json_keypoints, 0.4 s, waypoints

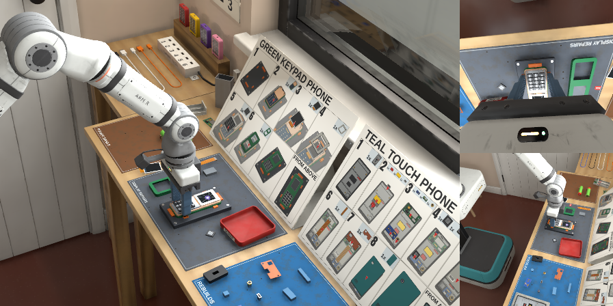R 638 1 34, -1 0 -100, 1 100 0, 45. Camera 126 -1155 1133, 39 70 -60, 88 -48 1
{"arm": {"points": [639.4, 1.4, 153.7, 637.6, -31.4, 33.8, 638.5, 33.7, 33.7]}}

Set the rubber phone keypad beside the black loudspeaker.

{"arm": {"points": [639.3, 1.4, 157.7, 637.7, -24.8, 37.8, 638.5, 27.2, 37.7]}}
